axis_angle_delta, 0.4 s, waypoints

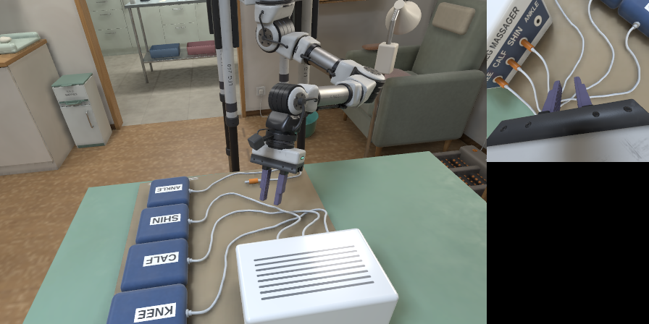R 802 -162 97, 32 -25 -91, -66 -75 -2, 25. Base. Camera 1332 -296 574, -82 12 -57, 18 98 -6

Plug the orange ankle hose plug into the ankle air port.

position: -8.7 1.1 -0.6; rotation: 0.04 -0.01 -1.00 26.0
